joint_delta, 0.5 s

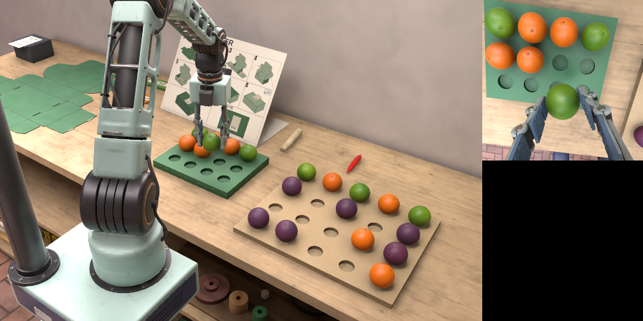R joints -27 31 -9 98 7 51 -8, 505 171 129, 0 0 -100, 38 -93 -1, 51. Torso joints 355. Base. Camera -401 -537 842, 69 46 -56, 56 -83 0

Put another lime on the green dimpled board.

R411567530414491516510497 B500500500
